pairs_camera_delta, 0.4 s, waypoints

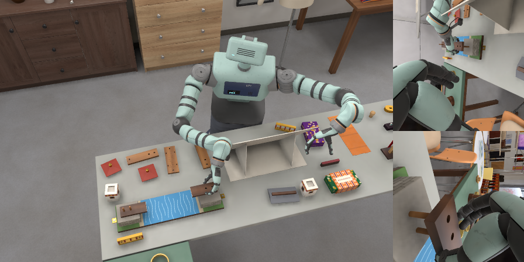R 48 258 1502, -58 64 50, 25 72 -64, 44, tips 13 12 104, 18 69 105, 3 67 105. L 510 87 1365, -2 95 32, 99 6 -12, 81, tips 12 9 104, 18 -87 104, 4 -88 105. Base. Camera 1445, 0 -63 -78

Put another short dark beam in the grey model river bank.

R: position x=+0 y=+6 z=+8 rotation rx=+0.7 ry=+1.0 rz=-0.6 grip=-15 thumb thumb_x=+1 thumb_y=+14 thumb_z=-2 index index_x=-1 index_y=-11 index_z=-1 middle middle_x=+0 middle_y=-4 middle_z=+0 | L: position x=-1 y=+0 z=+0 rotation rx=+0.0 ry=+0.1 rz=-0.2 thumb thumb_x=+0 thumb_y=+0 thumb_z=+0 index index_x=+0 index_y=-1 index_z=+0 middle middle_x=+0 middle_y=+0 middle_z=+0 | base forward=+0 left=+0 turn_left=+0.0
